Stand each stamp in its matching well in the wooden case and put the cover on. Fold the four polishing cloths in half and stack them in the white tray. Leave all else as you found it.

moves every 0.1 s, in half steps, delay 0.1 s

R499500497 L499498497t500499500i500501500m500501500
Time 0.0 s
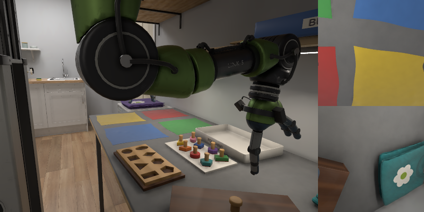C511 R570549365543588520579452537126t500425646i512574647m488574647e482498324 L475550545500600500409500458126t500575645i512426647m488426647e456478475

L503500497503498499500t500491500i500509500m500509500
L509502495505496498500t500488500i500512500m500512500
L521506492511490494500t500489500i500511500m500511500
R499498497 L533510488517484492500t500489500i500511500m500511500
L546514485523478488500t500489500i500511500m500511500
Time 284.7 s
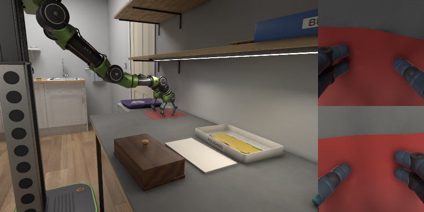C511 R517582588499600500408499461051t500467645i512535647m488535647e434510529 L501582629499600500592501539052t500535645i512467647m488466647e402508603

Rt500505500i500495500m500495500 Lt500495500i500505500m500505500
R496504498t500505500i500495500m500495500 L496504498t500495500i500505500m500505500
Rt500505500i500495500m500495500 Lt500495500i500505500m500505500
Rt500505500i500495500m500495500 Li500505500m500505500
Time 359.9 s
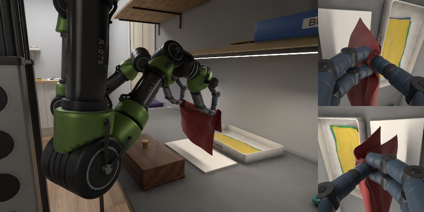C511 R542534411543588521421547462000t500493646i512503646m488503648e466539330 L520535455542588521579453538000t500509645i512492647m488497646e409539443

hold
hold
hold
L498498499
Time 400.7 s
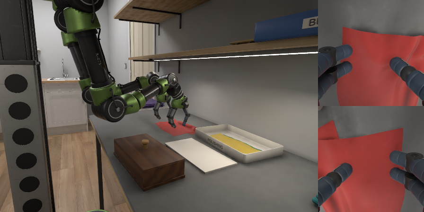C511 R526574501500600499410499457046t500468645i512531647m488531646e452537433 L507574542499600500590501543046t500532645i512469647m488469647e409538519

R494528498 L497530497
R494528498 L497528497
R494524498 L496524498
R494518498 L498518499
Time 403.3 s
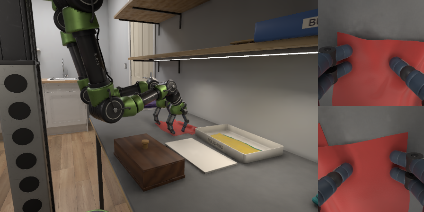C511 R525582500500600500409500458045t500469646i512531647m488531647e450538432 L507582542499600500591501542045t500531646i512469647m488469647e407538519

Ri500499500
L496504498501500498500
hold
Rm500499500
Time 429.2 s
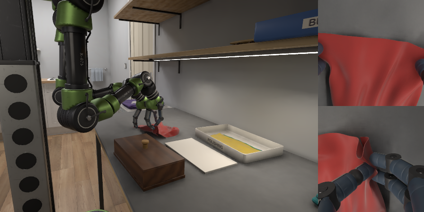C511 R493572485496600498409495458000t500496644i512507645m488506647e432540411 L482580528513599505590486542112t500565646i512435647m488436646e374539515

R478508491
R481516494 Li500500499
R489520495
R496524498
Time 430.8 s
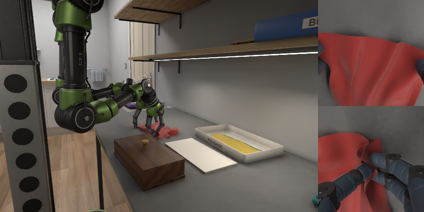C511 R495581485498600499409498458000t500496644i512507645m488506647e431540409 L482580527512599505590487542112t500565646i512436646m488436646e374539515

hold
Li500502500
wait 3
L498500499
L498498499t500497499i500506500m500505500
L498494499t500489499i500513500m500512500
L498490499500500500500t500489500i500513500m500512500
L498486499t500488500i500513500m500512500
L497484497t500487500i500513500m500512500
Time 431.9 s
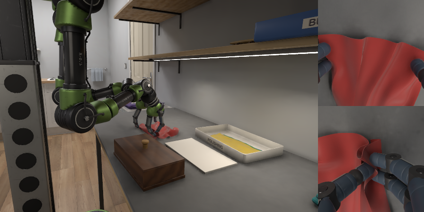C511 R495581485498600499409498458000t500496644i512507645m488506647e431540409 L481579527513599505590486542091t500555645i512447646m488447646e373539515

L497484497499500502500t500488500i500513500m500513500
L497484497t500488500i500513500m500512500
L498484499t500488500i500512500m500512500
L498484499501500503500t500499500i500501500m500501500
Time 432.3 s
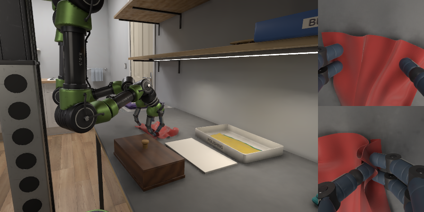C511 R495581485498600499409498458000t500496644i512507645m488506647e431540409 L481577527512599505590487542063t500541645i512462646m488460646e374540515

L496484498t500493499i500505500m500506500
L494484498498500504500t500497500m500503500
L493486497498500504500t500495500i500505500m500505500
L491490496498500506500t500499500i500501500m500501500
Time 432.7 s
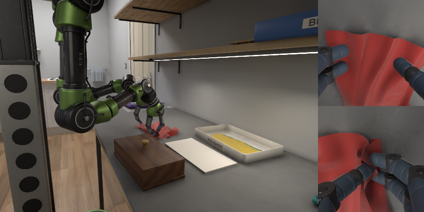C511 R495581485498600499409498458000t500496644i512507645m488506647e431540409 L481575527511599505590488542052t500535645i512466646m488465647e375540515

L491494496498500506500t500489498i500508499m500509499
L491496496497500507500t500498500i500501500m500503500
L491496496497500507500t500494499i500505499m500505499
L491496496497500507500t500503501i500498500m500498500
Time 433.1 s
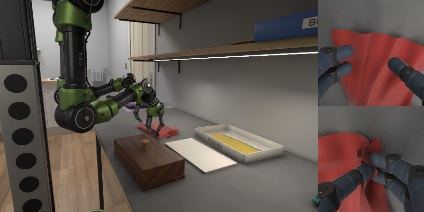C511 R495581485498600499409498458000t500496644i512507645m488506647e431540409 L479573527507600503590492542040t500529645i512472646m488471646e376540515

L491498496497500507500i500498501
L491498496497500507500t500503501m500498501
L493498497497500507500
L493498497
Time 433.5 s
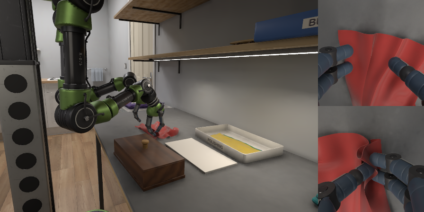C511 R495581485498600499409498458000t500496644i512507645m488506647e431540409 L478573526503600502591497542044t500531645i512470647m488469646e378540515

L494498498498500504500
L494498498
hold
hold
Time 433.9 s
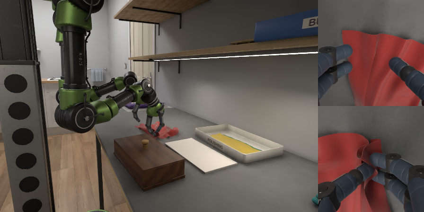C511 R495581485498600499409498458000t500496644i512507645m488506647e431540409 L477573526500600501591499542045t500531645i512469647m488469647e378540515

hold
L499504497
L499508497
L500514496
L500520496497500501500
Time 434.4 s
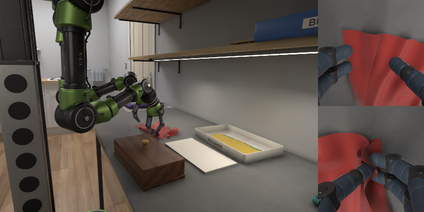C511 R495581485498600499409498458000t500496644i512507645m488506647e431540409 L477574526500600501591499542045t500531645i512469647m488469647e378540515

L502524494
L502528494497498501500
L502526496
L502524496
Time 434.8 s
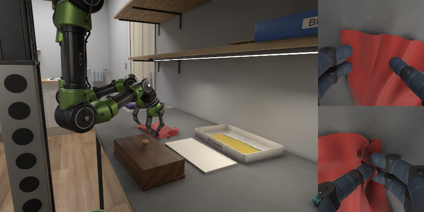C511 R495581485498600499409498458000t500496644i512507645m488506647e431540409 L478577525500600500591501542045t500531645i512469647m488469647e378540515

L499516497
L499512497
hold
hold
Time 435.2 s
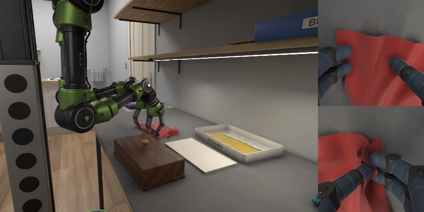C511 R495581485498600499409498458000t500496644i512507645m488506647e431540409 L478581524499600499590501543045t500531645i512469647m488469647e378540515

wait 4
L499500497
L499502497
hold
L498502499
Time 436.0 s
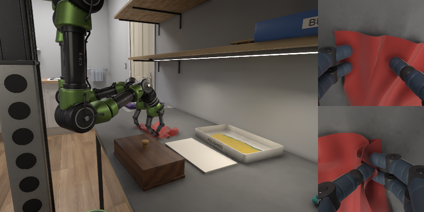C511 R495581485498600499409498458000t500496644i512507645m488506647e431540409 L478581524500600499590501543045t500531645i512469647m488469647e378540515

hold
L498502499
L498504499
L498504499
L498504499
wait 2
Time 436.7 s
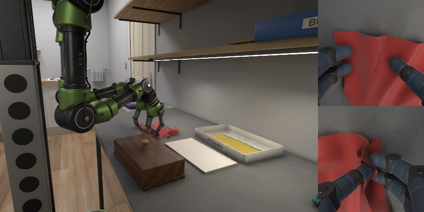C511 R495581485498600499409498458000t500496644i512507645m488506647e431540409 L478582524499600499590501543045t500531645i512469647m488469647e378540515

Lt500501500
hold
Lt500495500i500505500m500505500
hold
Li500505500m500505500
Lt500495500i500506500m500506500
Lt500495500
Lt500495500i500506500m500506500
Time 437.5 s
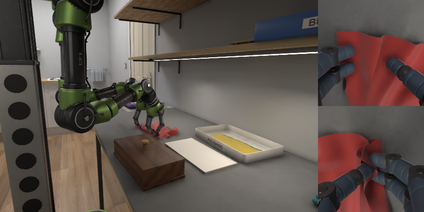C511 R495581485498600499409498458000t500496644i512507645m488506647e431540409 L478582524500600499590501543035t500526645i512473647m488474647e378540515

L498502499t500495500i500506500m500506500
Lt500495500i500506500m500506500
Lt500495500i500506500m500506500
L497504501t500495500i500506500m500506500
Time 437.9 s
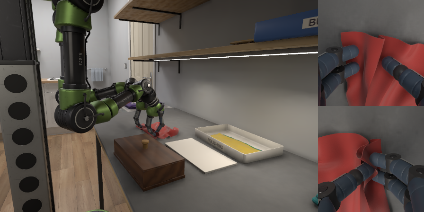C511 R495581485498600499409498458000t500496644i512507645m488506647e431540409 L478582524500600499590501543026t500521646i512477647m488479647e378540515

Lt500495500i500506500m500506500
Lt500495500i500506500m500506500
Lt500495500i500506500m500506500
R500500500 L500502500t500495500i500506500m500506500
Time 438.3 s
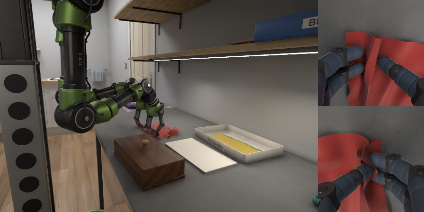C511 R495580485498600499409498458000t500496644i512507645m488506647e431540409 L478582524500600499590501543014t500515646i512483647m488485647e378540515

Lt500495500i500507500m500507500
L500504500t500495500i500507499m500507499
Lt500494500i500507499m500507499
Lt500494499i500507499m500507499
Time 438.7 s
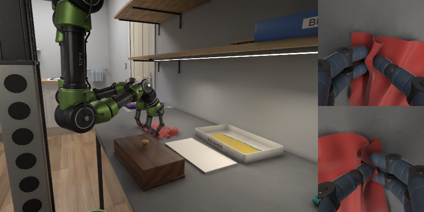C511 R495581485498600499409498458000t500496644i512507645m488506647e431540409 L478582524500600499590501543004t500510646i512489647m488490647e378540515

Lt500499499m500507499
L496504498i500506499m500503499
Li500506500m500502499
L500502500
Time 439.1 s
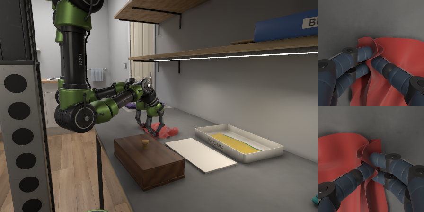C511 R495581485498600499409498458000t500496644i512507645m488506647e431540409 L478582524500600499590501543000t500510646i512494647m488492647e377540515

Lt500496498i500503498m500505498
L500502500t500487494i500510495m500512495
L500504500t500479489i500516491m500518492
Lt500477487i500518490m500519490
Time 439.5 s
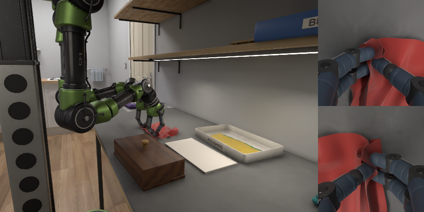C511 R495581485498600499409498458000t500496644i512507645m488506647e431540409 L478582524500600499590501543000t500509645i512496647m488495646e378540515

hold
hold
hold
L498504499
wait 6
R500494500 L498498499
R502486501 L498490499
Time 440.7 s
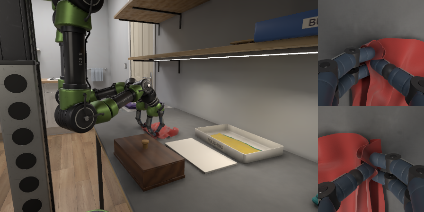C511 R495580485498600499409498458000t500496644i512507645m488506647e431540409 L478582524500600499590501543000t500508644i512496646m488496646e378540515

R507476503501500498500 L499478502
R511466505502500496500 L503464503
R517460507503500493500 L508456506502500494500
R520456509507500488500 L512454507507500490500
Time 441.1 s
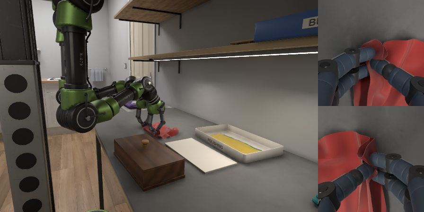C511 R496577486499600500409499458000t500496644i512507645m488506647e431540410 L479578525500600499590500543000t500508644i512496646m488496646e378540515

R522456509509500484500 L517454512508500486500
R524456510510500482500 L521454513509500484500
R524456510508500482500 L522454516507502483500
R526456511507500483500 L522456516507502483500
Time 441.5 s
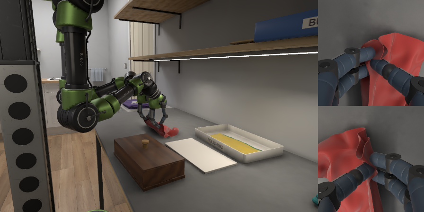C511 R501569488509599505410510458000t500496644i512507645m488506647e432540411 L482570527508600504590491543000t500507644i512496646m488496646e379540515

R526456511507500483500 L522456516507502483500
R526456511507500483500 L522456514509500484500
R524456510508500482500 L522456514510500482500
R524456510509500480500 L522454514510500481500
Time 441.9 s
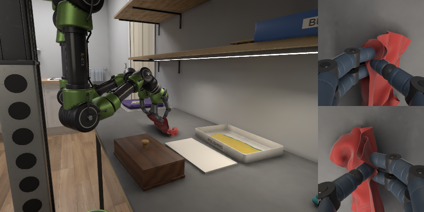C511 R506562490518598509411520459000t500496644i512507645m488506647e433540412 L487563529517598508589481541000t500507644i512496646m488496646e380540515

R524456510509500480500 L522456514509500480500
R524456510509502480500 L522456514508500482500
R524456510508500482500 L524456515508500482500
R524456510508500482500 L525456513510500482500
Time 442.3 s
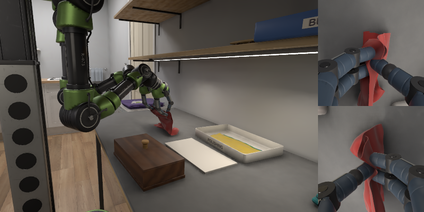C511 R510554493529595514414532460000t500496644i512507646m488506647e433540413 L491556532528595513586470540000t500507644i512496646m488496646e380540515

R524456510508500482500 L525456513510500482500
R524456510510500482500 L523456512510500482500
R524456510510500482500 L522456514508500482500
R524456510508500482500 L522456514508498482500
